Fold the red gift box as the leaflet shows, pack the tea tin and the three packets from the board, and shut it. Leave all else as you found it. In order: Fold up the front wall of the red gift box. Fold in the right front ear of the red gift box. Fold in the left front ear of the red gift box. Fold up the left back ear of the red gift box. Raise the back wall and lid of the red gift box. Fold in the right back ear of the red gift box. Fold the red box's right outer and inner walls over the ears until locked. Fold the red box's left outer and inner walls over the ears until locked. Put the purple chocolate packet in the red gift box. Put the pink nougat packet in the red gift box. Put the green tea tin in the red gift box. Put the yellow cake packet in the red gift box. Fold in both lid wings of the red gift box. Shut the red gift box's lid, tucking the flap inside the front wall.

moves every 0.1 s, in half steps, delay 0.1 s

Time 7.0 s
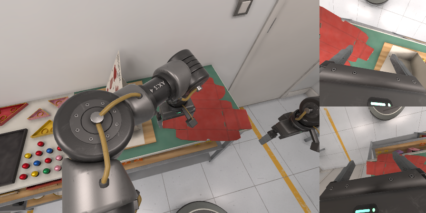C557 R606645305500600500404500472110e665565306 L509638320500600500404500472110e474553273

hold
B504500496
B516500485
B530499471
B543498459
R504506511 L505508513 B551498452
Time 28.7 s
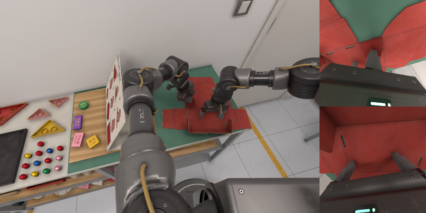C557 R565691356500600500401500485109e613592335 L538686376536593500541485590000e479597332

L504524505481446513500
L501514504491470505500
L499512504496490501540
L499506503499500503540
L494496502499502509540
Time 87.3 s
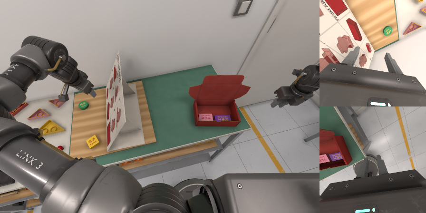C557 R630654348500599511600500499024e682563320 L406639361486594530408476532074e410560281

L414600520529404481500e505550513
L427596522528414482500
L445584524526426484500
L464568525519450489500
L482554521511474494500
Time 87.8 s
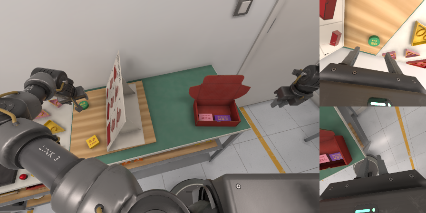C557 R630654348500599511600500499024e682563320 L385663365475590536412495452074e412573285

L495530515
L500512506502498499500
hold
L503500501
hold
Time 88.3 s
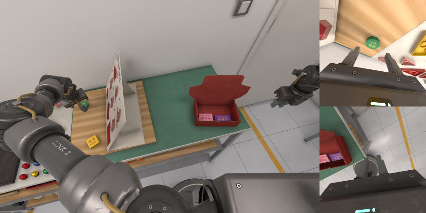C557 R630654348500599511600500499024e682563320 L382671368474589537419500441074e415579290

L498514507500500500497
L493538517500500500496
L488556526
L484564527501502502497
L485556524
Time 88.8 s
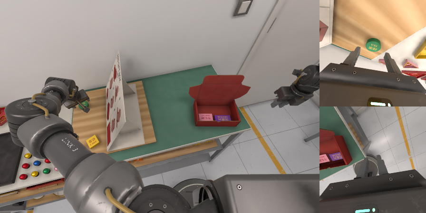C557 R630654348500599511600500499024e682563320 L381677371474589537419500442070e419584295

L488546519
L491528512
L496512506
hold
L500498500500500500497
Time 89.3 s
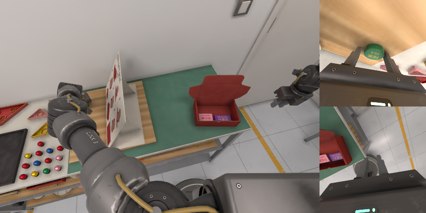C557 R630654348500599511600500499024e682563320 L378687376474589537418500442067e428596303

L499500498500500500496
hold
L500500500500498500497
hold
L502500499500500500497
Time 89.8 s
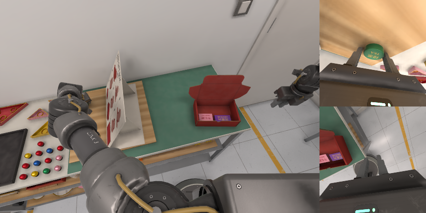C557 R630654348500599511600500499024e682563320 L378687375473589537419500442061e428596304

hold
L500498500500500500497
hold
L500500500500500500497
hold
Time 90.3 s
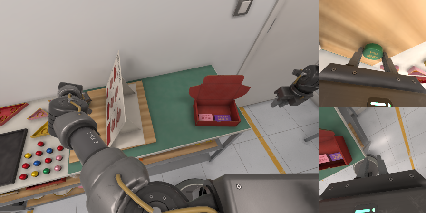C557 R630654348500599511600500499024e682563320 L378687376473589537419500442055e428596304

L504486494
L511460483
L516438473e440426451
L519434470e449430450
L515448478
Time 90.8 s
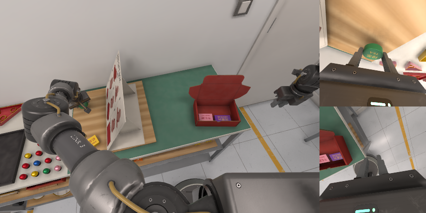C557 R630654348500599511600500499024e682563320 L380679372473589537419500442054e421587297

L509474490
hold
hold
hold
L515466488497500497500
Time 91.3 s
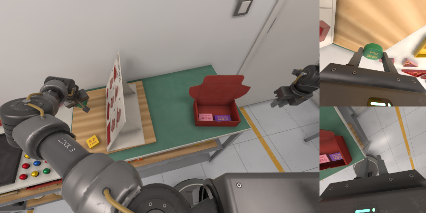C557 R630654348500599511600500499024e682563320 L382674370473589537419500442054e416581292

L534430475495502493500
L555404470493502492500
L570398471490506491500
L581394478487512488500e490442478
L586400480486520486500
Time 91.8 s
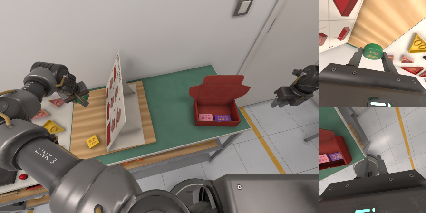C557 R630654348500599511600500499024e682563320 L394654364480592533417502445054e411571284

L594402484488524485500
L596406483489524487500
L600410484491524486500e509452507
L607416485491524486500e511446507
L612424486493524487500e517440513
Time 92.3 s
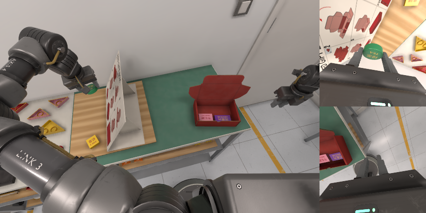C557 R630654348500599511600500499024e682563320 L418630360498596527408508462054e411559282

L619432488494526489500e519442512
L621442487496526489500e521450516
L628452489496524489500e522458520
L630466490499524490500e524468526
L635476491500524489500
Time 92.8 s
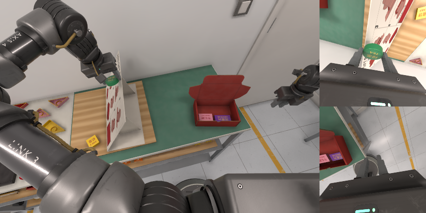C557 R630654348500599511600500499024e682563320 L449615357512597523403516482054e416546285

L637488492503524490500
L635500493504524492500
L636510494504524494500
L637518496506524494500
L632526496507522495500
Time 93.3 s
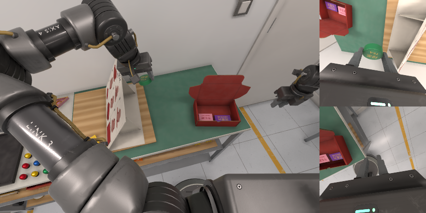C557 R630654348500599511600500499024e682563320 L483614356522595522402522503054e424543296

L633532498509522495500
L631538498511522496500e569508569
L629544499512522498500
L628550502513522500500
L627554504513520502500
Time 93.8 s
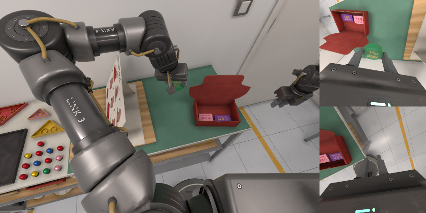C557 R630654348500599511600500499024e682563320 L517624356528592526406522524054e440545314

L623556505513518502500e604528567
L621562506514514504500e617528562
L616566510513508506500
L614570511509502507500
L611574514510498509500
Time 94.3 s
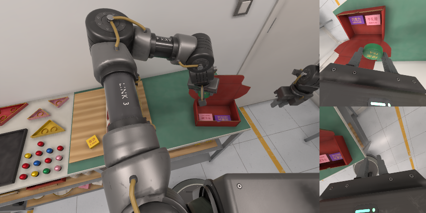C557 R630654348500599511600500499024e682563320 L548640358528591532408515537054e468553331

L606580518510496509500
L599586522510496509500e636562513
L590592526510496509500e630564503
L573602527512496509500e602592494
L551608524510498509500e567618487
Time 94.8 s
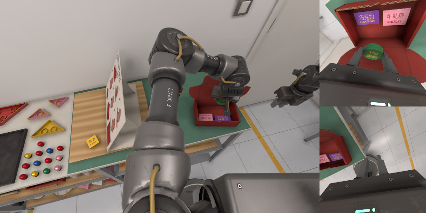C557 R630654348500599511600500499024e682563320 L574662363519590539407504536054e503568337

L524610515506498506500e536618483
L505600507
L497576503
L497556499
L497532499
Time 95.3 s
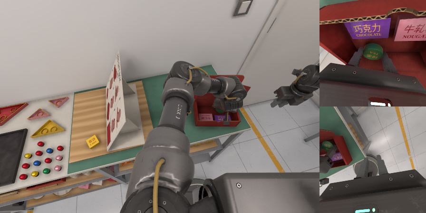C557 R630654348500599511600500499024e682563320 L579686366515589542406500534054e513592333

L500512500500500500508
hold
hold
hold
hold
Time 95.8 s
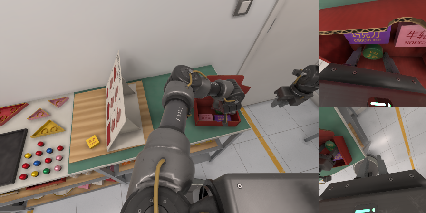C557 R630654348500599511600500499024e682563320 L579689366515589543406500535062e514595332

hold
L499458496
L497416492e484442516
L487386488502502493500e461422520
L471380483504502486508e429420521
L443380482505504479500e386428515
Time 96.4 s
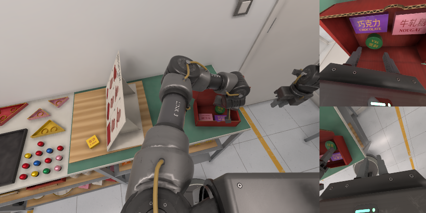C557 R630654348500599511600500499024e682563320 L578678365516589543406500535062e510586335

L419394482507504476500e358442506
L402402481505504473500e333452489
L397408479505502473500
L392414477501496472500
L388418476494490472500
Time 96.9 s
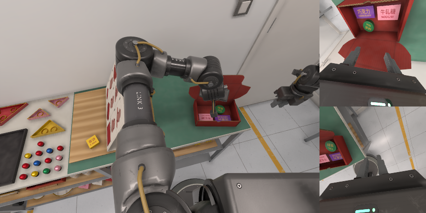C557 R630654348500599511600500499024e682563320 L558647359536580547409519538070e474571334

L385424475491488474500e339474421
L383426474489486476500e351472408
L380430472490486478500e358476391
L379436470489486481500e371482380
L376440467488486483500e384484369
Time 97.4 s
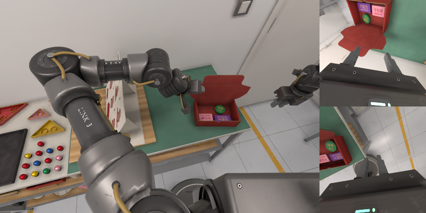C557 R630654348500599511600500499024e682563320 L528627353548574547413540527070e434564313

L375442465486486486500
L375450464486486490500
L374458462485486493500
L373466458483484495500
L371476454482482498500
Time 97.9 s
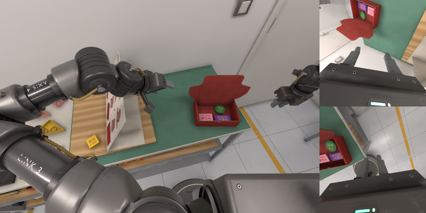C557 R630654348500599511600500499024e682563320 L496614344551573545415552511070e409563279

L370490450482482502500
L371502448482482504500
L373520447482480509500
L378536448481480511500
L380556449479478514500
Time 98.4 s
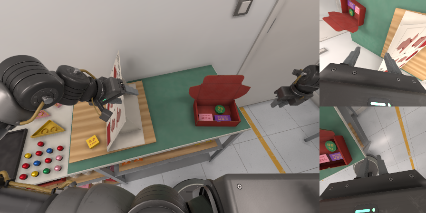C557 R630654348500599511600500499024e682563320 L464612331543580541415551489070e402568251

L385568451481478517500
L391580456481478519500
L397590460483476523500e503518471
L403598464483474525500
L407602471484474527500
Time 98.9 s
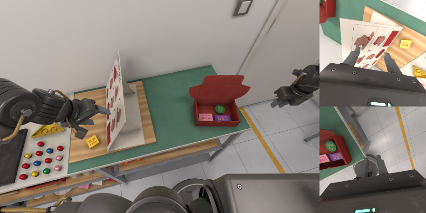C557 R630654348500599511600500499024e682563320 L435630319523591534413535465070e401572238

L413606476485474529500
L421610479487474530500
L434604487488476527500
L447594493490480525500
L463580503494486519500
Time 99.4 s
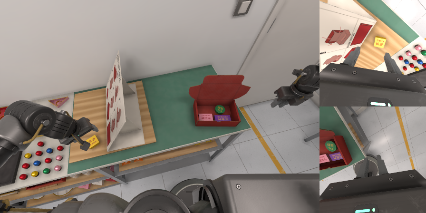C557 R630654348500599511600500499024e682563320 L414657313494597524418509443070e401574241

L479562507498492511500
L491534505
hold
L502500499
hold
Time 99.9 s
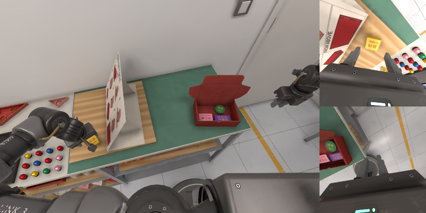C557 R630654348500599511600500499024e682563320 L409670314484597520422500438070e402575248

hold
hold
hold
L501500502
hold
hold
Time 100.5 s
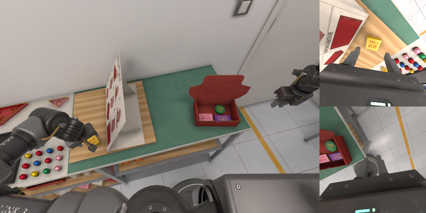C557 R630654348500599511600500499024e682563320 L409670314484597520422500438070e402575248

hold
L498526505500500500497
L495552510500500500496
L492568513
L490566514500502500497
L491556510
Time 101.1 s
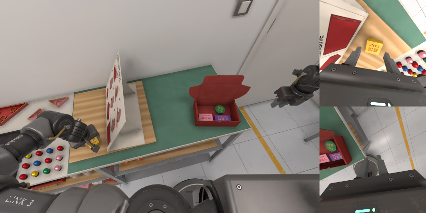C557 R630654348500599511600500499024e682563319 L408679316484597520422500438066e402577254

L494540506
L497520503
hold
hold
L502500499500500500497
L500500500500500500496
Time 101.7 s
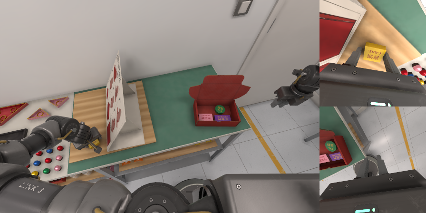C557 R630654348500599511600500499024e682563320 L406688318484597520421500438063e403579259

hold
L500498500500500500497
hold
L502500499500500500497
hold
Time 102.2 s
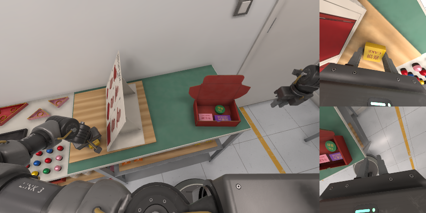C557 R630654348500599511600500499024e682563320 L406688318484597520421500438056e403579259

L500500500500500500497
hold
hold
L502494499500500500497
L506472494
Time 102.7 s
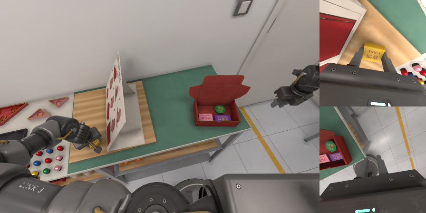C557 R630654348500599511600500499024e682563320 L407688318484597520421500438051e403579259

L509446488
L511432483
L512434485
L507456491
hold
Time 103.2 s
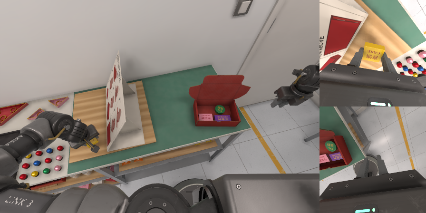C557 R630654348500599511600500499024e682563320 L409675315484597520421500438051e402576251

L500500500500500500500
hold
hold
hold
hold
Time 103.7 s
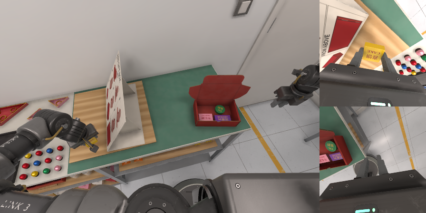C557 R630654348500599511600500499024e682563320 L409673315484597520421500438051e402575250

hold
L500500500
hold
hold
L514460493502500493500
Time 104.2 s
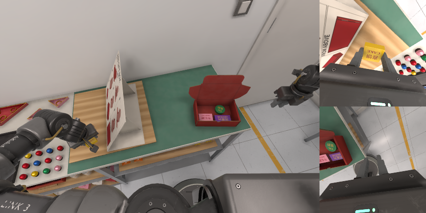C557 R630654348500599511600500499024e682563320 L409673315484597520421500438051e402575250

L528420490505504485500
L545392497508512476500
L561384504509520471500
L570380518511526471500
L575382531512528473500e501498496
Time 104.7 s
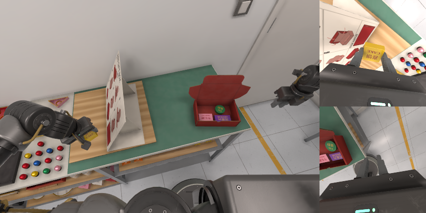C557 R630654348500599511600500499024e682563320 L419651314503596527417518447051e401573240

L577388543512528474500e500498517
L579394549515526476500e501496532
L585400555515526478500
L592408561514526480500
L595424566514524485500
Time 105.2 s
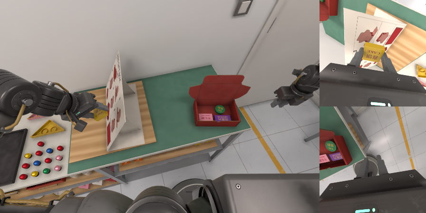C557 R630654348500599511600500499024e682563320 L440623326530589535413541471051e401571243

L600436573516524486500
L609452574516524490500
L616472569515522495500
L622498563514520497500
L623520554515520499500e529490589
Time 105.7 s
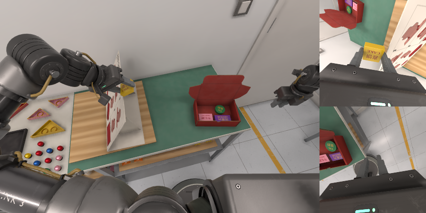C557 R630654348500599511600500499024e682563320 L467611345545581538413550495051e404566265

L623542543514520504500e534496592
L620556534513518508500e543506597
L617568526510518511500
L616576523509516514500
L614580517503510516500
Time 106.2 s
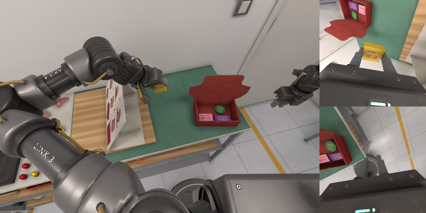C557 R630654348500599511600500499024e682563320 L499624355546580538412544515051e415566290

L613582515498504520500
L609584515495500521500
L611586514493498524500e642516613
L609584515494496525500
L610582516493496528500
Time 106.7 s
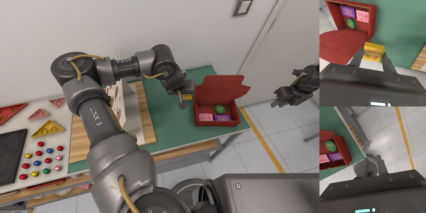C557 R630654348500599511600500499024e682563320 L528645359532589534405528516051e443572320

L610584516491496529500
L607584520491496529500
L597592521491496529500e679536526
L579596521492496526500
L547600513497498516500
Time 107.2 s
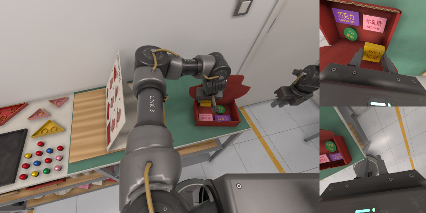C557 R630654348500599511600500499024e682563320 L555668364508596527401505512051e489580336

L515598505
L494580502501500502500
L492562501
L496534499
L500512500502500499507
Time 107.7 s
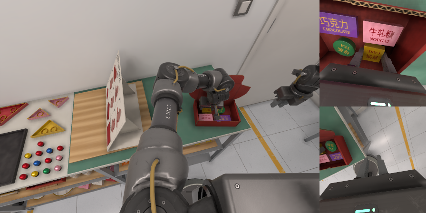C557 R630654348500599511600500499024e682563320 L559689365502597526401500511051e504594334

L500500500
hold
hold
hold
hold
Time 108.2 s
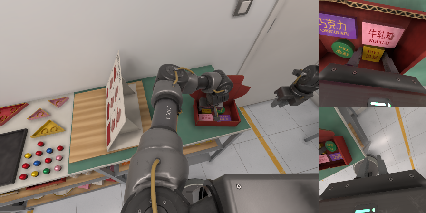C557 R630654348500599511600500499024e682563320 L559689365503596526401500511058e504595334

hold
L501460497e496468508
L500420494500502500500e490438514
L498398488501518502500
L497400484503538508500
